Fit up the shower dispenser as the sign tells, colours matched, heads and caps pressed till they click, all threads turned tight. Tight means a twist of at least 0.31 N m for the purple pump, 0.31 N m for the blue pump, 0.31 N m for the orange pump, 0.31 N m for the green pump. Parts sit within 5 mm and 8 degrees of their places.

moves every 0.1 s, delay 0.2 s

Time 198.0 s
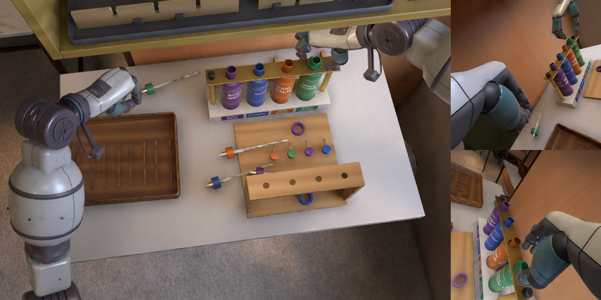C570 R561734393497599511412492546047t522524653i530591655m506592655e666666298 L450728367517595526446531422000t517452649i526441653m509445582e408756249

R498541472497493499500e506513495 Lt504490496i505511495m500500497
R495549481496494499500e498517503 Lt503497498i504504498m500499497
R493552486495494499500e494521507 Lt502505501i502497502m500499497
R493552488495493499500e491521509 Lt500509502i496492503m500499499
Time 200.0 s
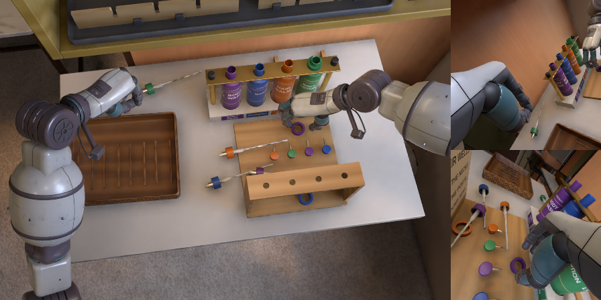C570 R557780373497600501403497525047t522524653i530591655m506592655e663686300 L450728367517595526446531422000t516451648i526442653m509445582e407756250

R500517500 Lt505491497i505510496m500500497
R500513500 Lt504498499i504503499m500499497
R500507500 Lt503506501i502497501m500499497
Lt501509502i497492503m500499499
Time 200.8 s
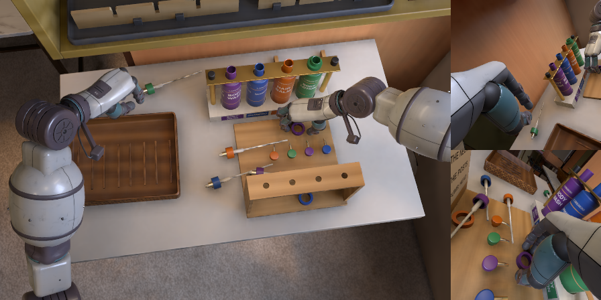C570 R557787373497600501403497525047t521525653i530591655m506592655e662690301 L450728367517595526446531422000t519457650i529435656m509444579e407756250

Lt504474489i506526485m500499497
Lt505482493i506518491
Lt504490496i505511495m500500497
Rt500503500i500496500m500496500 Lt503497499i504504499m500499497
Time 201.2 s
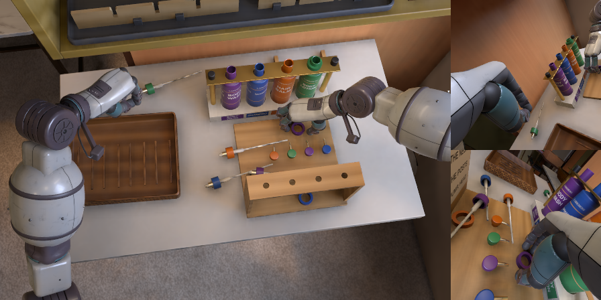C570 R557787373498600501403498525046t521525653i530591655m506592655e662690301 L450728367517595526446531422000t517451649i526441653m509444580e407756250

Rt500505500i500494500m500495500 Lt502505501i502497501m500499497
Ri500494500m500495500 Lt500509502i495492503
Rt500505500i500494500m500494500 Li497494502m500501503
Rt500505500i500494500m500495500 Lt501498500i499504499m500502506
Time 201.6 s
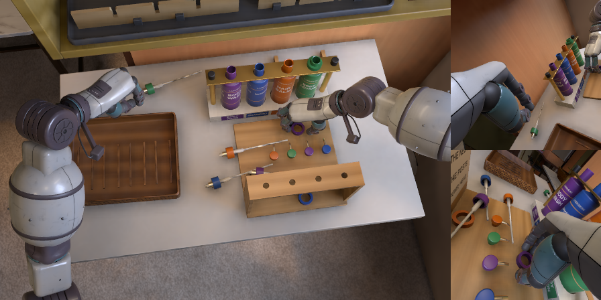C570 R557787373498600501403498525041t521526653i530587655m506588655e662690301 L450728367517595526446531422000t519453649i530439654m509443577e407756250

Rt500505500i500494500m500494500 Lt503481494i501522490m500501506
Rt500506500i500494500m500494500 Lt505468488i505531483m500500502
Rt500501500i500499500m500494500 Lt504473489i506525486m500499497
Rt500507499i500496499m500499499 Lt505482493i506518491
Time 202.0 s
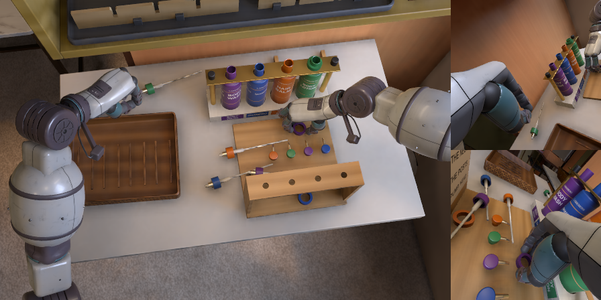C570 R557787373498600501403498525031t521528654i530580655m506581655e662689301 L450728367517595526446531422000t518452649i526441653m509445582e407756250

R500503499t501513497i500493497m500498498 Lt504490496i505511495m500500497
Rt501518496i499490497m501497498 Lt503498499i504504499m500499497
Lt502505501i502497501m500499497
Ri499490497m500495498 Lt501509502i496492503m500499499
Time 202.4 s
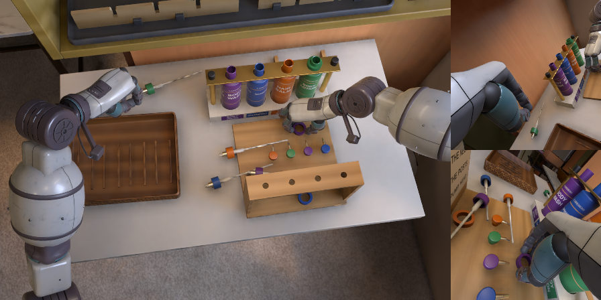C570 R557787373498600501403498525030t521529654i530579655m505581655e662690301 L450728367517595526446531422000t519450649i531441653m509444578e407756250

Ri500489497m500494498 Lm500501503
Lt501498500i499503499m500502506
Lt503481494i501522490m500502506
Lt505468487i505533482m500500502
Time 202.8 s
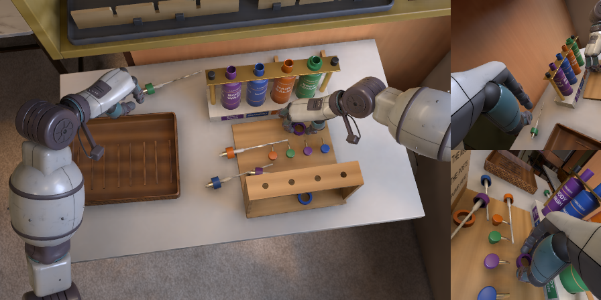C570 R557787373498600501403498525029t521530653i530579655m506581654e662690301 L450728367517595526446531422000t520457650i528435655m509445580e407756250

Lt504474489i507525486m500499497
Lt504482493i506517492m500500496
R500501500 Lt503490496i504510496m500500497
R500495500e500494501 Lt502497499i503503499m500499497
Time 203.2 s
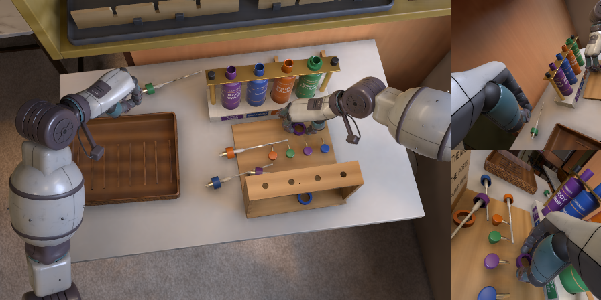C570 R557787373498600501403498525029t521530653i530579655m506581654e662690301 L450728367517595526446531422000t518452649i526440653m509445580e407756250

R498486500500501500500 Lt501505501i502496502m500499497
R489470500500504498500 Lt500508501i498494502m500499499
R480460497500507497500 Lt500506501m500501503
R471454498501510496500e489463512 Lt502490497i502512495m500501506
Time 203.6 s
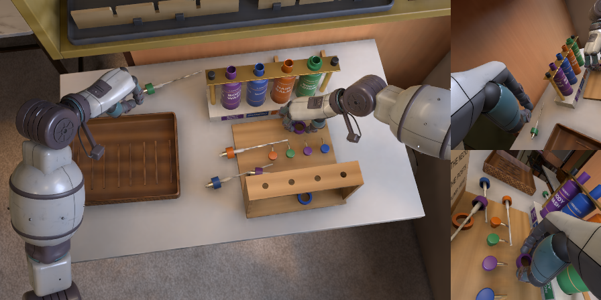C570 R556784373498600501404498526029t521530653i530579655m506581654e662687301 L450728367517595526446531422000t519454650i529437655m509444576e407756250

R468454498501511495500e485461514 Lt504474491i504525487
R466454502500511495500e479464517 Lt505469487i505528483m500500501
R466456505500510496500e478470516 Lt504478491i504520488m500500497
R465458510500508498500e476474516 Lt505487495i503514493
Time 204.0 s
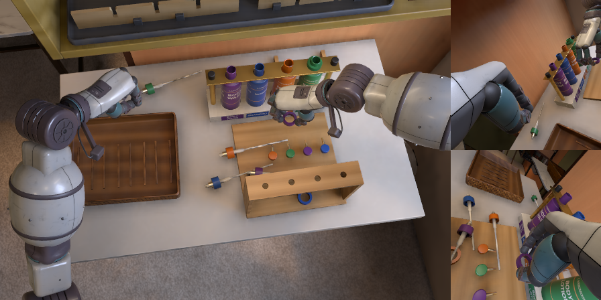C570 R545766372504600502408503539029t521530653i530579655m506580654e658674305 L450728367517595526446531422000t518452649i526442653m509445582e407756250

R464459512501507499500t503516496e474478516 Lt504495498i504506498m500500497
R464461515501506500500e472479516 Lt503502500i503499500m500499497
R463461516501505500500e469478516 Lt502509502i501493503m500499497
R463461518501505500500 Lm500500501
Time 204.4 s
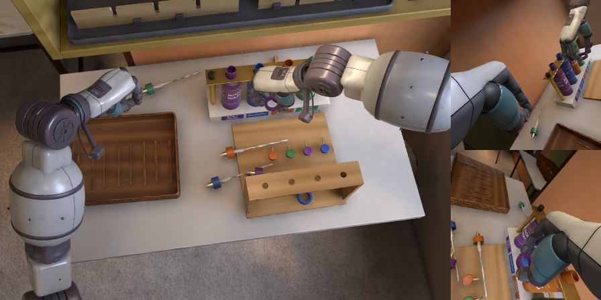C570 R529747377507600501414506550029t522530653i530579655m506580654e646661313 L450728367517595525446531422000t518451648i529440653m509445578e407756250

R463464519501506501500 Lt502499500i500502499m500501505
R465477524501508504500 Lt503481495i502520491m500501506
R468489529501509506500e472500513 Lt505468488i505531483m500500503
R478501527500508506500e479504510 Lt504473489i502522486m500499498
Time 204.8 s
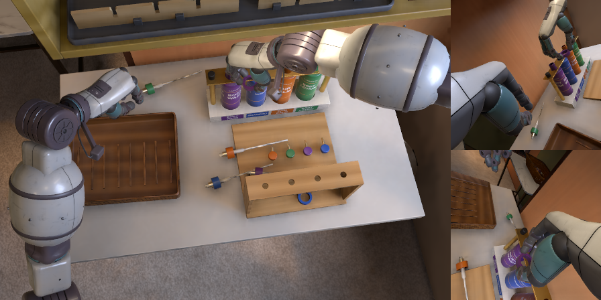C570 R516734384506600501418504556029t522530653i530579655m506580654e636655318 L450728367517595525446531422000t520455649i529440654m509445580e407756250

R487505520501506505500 Lt505484494i500512493
R496506510501504504500 Lt507496499i503502499m500500497
R499503503 Lt506505502i502492505m500499497
Lt505511504i501486507m500499497
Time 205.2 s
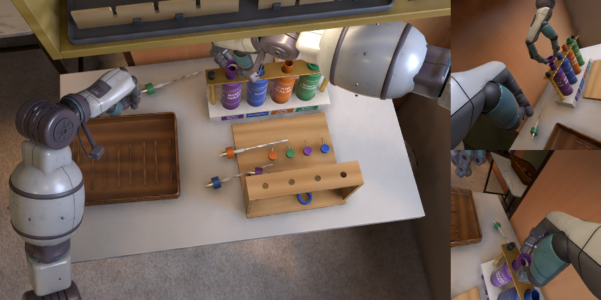C570 R507734393500600501424499565029t522530653i530579655m506580654e627656322 L450728367517595525446531421000t513443646i528452648m509444579e407756250

Lt503514504i499484506m500499499
Lm500501503
Li500492502m500502506
Lt503489497i502508497m500502506
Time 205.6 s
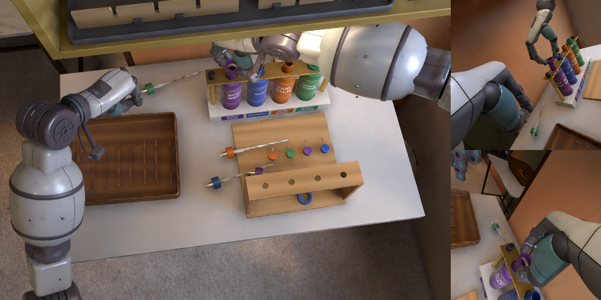C570 R507734394498600502424497565029t522530653i530579655m506580654e627657322 L450728367517595526446531422000t517455649i529440654m509444577e407756250

R500502500 Lt504475491i504522489
R499505501499500500500 Lt505469487i504527484m500500499
R498508502t501516497 Lt505478491i505519489m500500496
R498509502 Lt506487495i504513493
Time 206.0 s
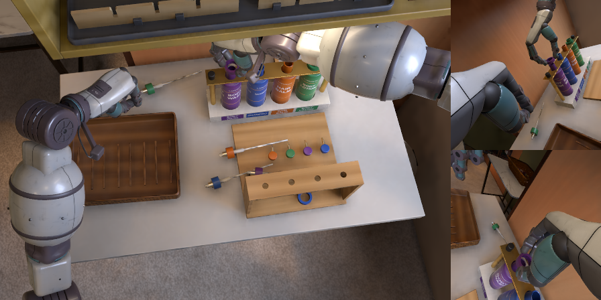C570 R507735394498600502424498565029t522530653i530579655m506580654e626658322 L450728367517595526446531422000t514450648i526444652m509445583e407756250

R499509501 Lt505495498i505505498m500500497
R500508500 Lt504502500i504498501m500499497
R500506499 Lt503509502i503492503m500499497
Lm500499500
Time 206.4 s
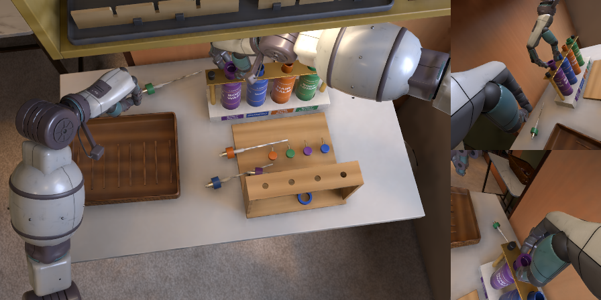C570 R507738394498600501424498565029t522530653i530579655m506580654e626660323 L450728367517595525446531422000t516450648i531442653m509445578e407756250

Lt502500501i499501500m500500505
Lt504482495i500520491m500501506
Lt506469488i505532483m500500503
Lt505472488i508528484m500500499
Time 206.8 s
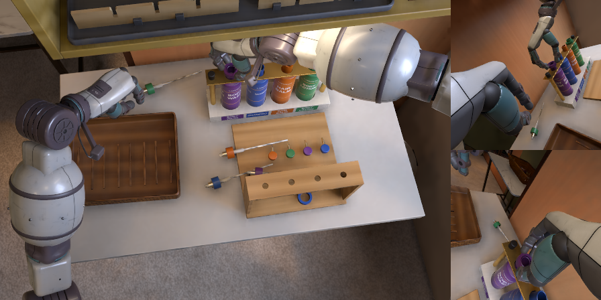C570 R507739394498600501424498565029t522530653i530579655m506580654e626660323 L450728367517595526446531422000t518454649i529438654m509445580e407756250

Lt505480492i507520490m500500496
Lt505488495i505512494m500500497
R500504500 Lt504495498i505506498m500499497
R500509500 Lt502503501i501498501m500499497
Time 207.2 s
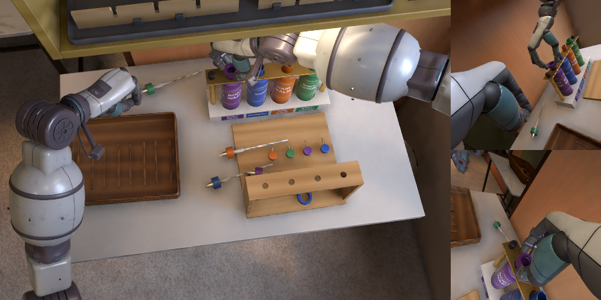C570 R507739394498600501424498565029t522530653i530579655m506580654e626660323 L450728367517595526446531422000t516450648i526441653m509445579e407756250

R501512500e498503501 Lt501512504i495488505m500499497
R500511501 Lt501510503m500500502
R500506500 Lm500501505
Lt502489496i501512495m500501507
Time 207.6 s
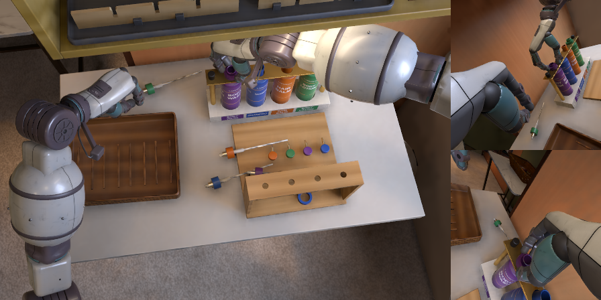C570 R507743394498600501424498565029t522530653i530579655m506580654e625661323 L450728367517595526446531422000t518456650i529435655m509444576e407756250

Lt504474491i503527487
Lt505469487i504532482m500500501
Lt505476490i505524486m500500496
Lt506484494i506517492m500500496
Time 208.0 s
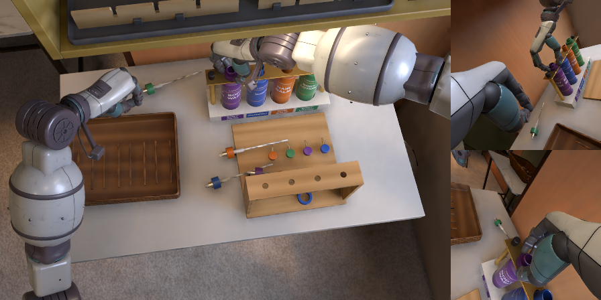C570 R507743394498600501424498565029t522530653i530579655m506580654e625662323 L450728367517595526446531422000t515450648i526442653m509445583e407756250

Lt504495498i504508497m500500498
Lt503504502i502491504m500500502
Lt503528506i500460506m500501507
Lt497551505i499441502m499499509
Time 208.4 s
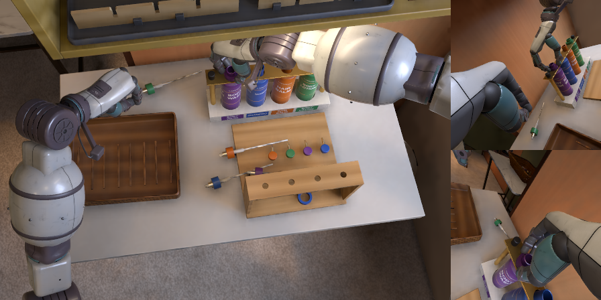C570 R507743394498600501424498565029t522530653i530579655m506580654e625662323 L450728367517595526446531422000t516450648i529439654m509445580e407756250

Lt502556501i496441495m499500508
Lm500500507
Lt505516497i497485495
Lt502507498i498497499
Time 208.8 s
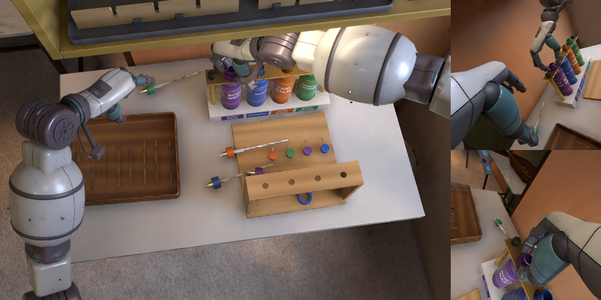C570 R507743394498600501424498565029t522530653i530579655m506580654e625662323 L450728367517595526446531422073t517504654i526376655m508445589e407756250

Li498500500
Rt500508498i500495498m500498499 L504500498t500494501i498502500
Rt500501500i500499500m500499500 L511501494501501501500t501489502i499507502
Rt500499500i500501500m500501500 L523502486502502504500t501486501i499508502
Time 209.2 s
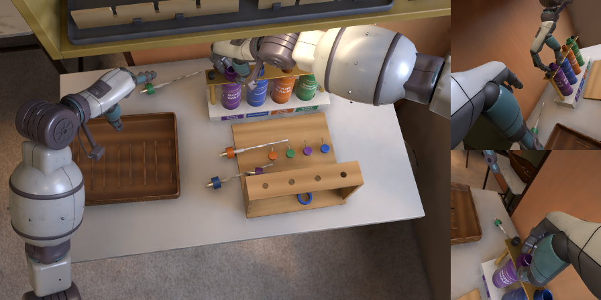C570 R507743394498600501424498565029t522530653i530579655m506580654e625662323 L450728367517595526446531422086t520514651i523370653m509445592e407756250

L537503478502503507500t501488500i500507500
Rt500499500i500501500m500501500 L547503473503504508500t500489500i499507499e508509496
Ri500501500m500502500 L551504470503505509500t500489500i499506498e511510498
R500497500t500496500i500505500m500506500 L552504469503505509500t500490497i499506499
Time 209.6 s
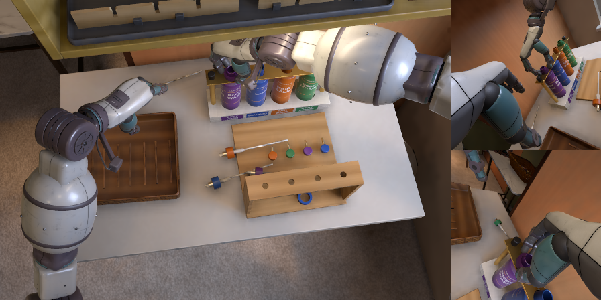C570 R507743394498600501424498565033t521528654i530581655m505582655e625662323 L461729360512595528442529424062t521497653i522384656m509445593e408758248

R500490501t500493500i499512500m500510500 L552503469503505509500t501490491i500508500
R502481500t500495500i499510500m500508500 L551504469503505509500t502489484i500510496
R506473500t500499500i500505500m500504500 L551504469504505509500t502492484i501510490
R518473498501500501500t500502500e520488490 L552504469504505509500i502509485
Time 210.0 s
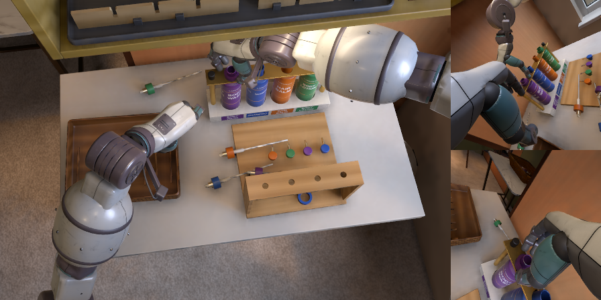C570 R507741394498600501424498565046t521523654i530589655m505590655e625661323 L481730348501595532434525429043t522483647i521393654m509445593e413761248

R537478497502500502500e535491483 L552503469503505508500t501497495i503508485
R552487496502500503500e548497476 L552504469503505508500t501493497i500503504m500500499
R558491497502500504500e551504473 L553504470503505509500t500499499i499498502m500500501
R558495496502500504500e550508471 L553505469503505509500t500501501i501501497m500500501
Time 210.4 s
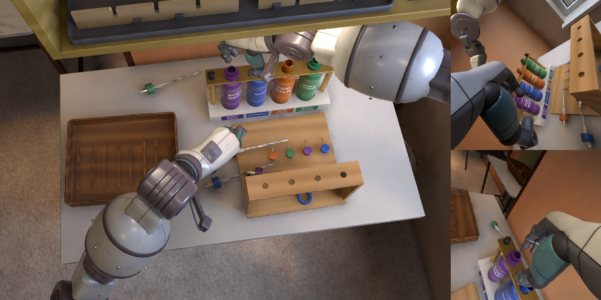C570 R519731393496600504424495565047t521524654i530592655m505592655e638657317 L504732334491592538426519436028t524474633i524407640m509445592e421764253

R556495496503500503500e546507470 L552503470503505509500t500496502i502510493m500500498
R556496497503500503500e544507468 L551505469503504509500t501486499i503518494m500501496
R556497497502500503500e540508468 L551506469503504509500t502481495i503519493
R557500497501500502500e539512467 L550512470502504508500t500505499i500494498m500500502
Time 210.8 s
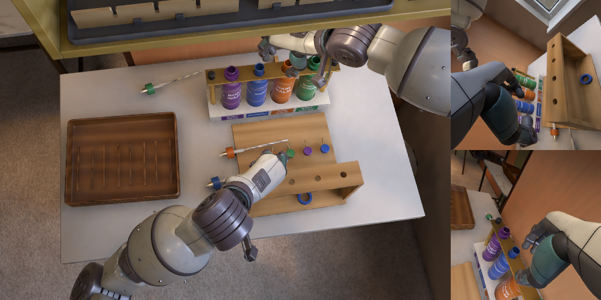C570 R539729392491599507425489565047t521524654i530592655m505592655e653659308 L522733324482589543420513441022t524472634i525412638m509445592e431766260

R557499497502500502500e536511466 L548518472503505508500t499514501i498485500
R557502497502500503500e534512465 L544530475502504507500t499514502i498486502
R556498498503500503500e532510464 L539536479502503505500
R556502496502500502500e529513465 L533547484501503504500
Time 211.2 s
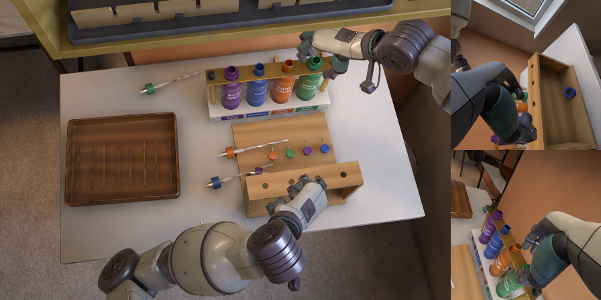C570 R562729391488599510425484564047t521524654i530592655m505592655e669663294 L542739312474584548416505446023t524472633i525411635m509446592e447767267

R556502496502500502500e526513466 L528550492502504504500
R557498498502500503500e523510467 L522551504504504504500
R556501498502499503500e520510469 L517554513504504503500
R556502497502499503500e519510468 L511553521504504503500
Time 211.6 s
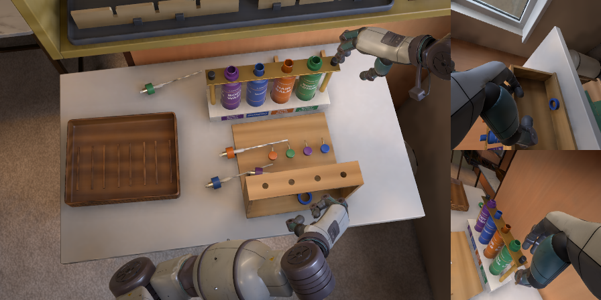C570 R588728390483597515426478563047t521524654i530592655m505592655e684669276 L556760308470580552413501450027t524475633i525409635m509446593e452773261

R556500497502500503500 L507549527504504502500
R556501496502500503500 L504542525504503501500
R554500497502500503500 L502530519503502501500
R545500497502500502500 L501516512502502500500
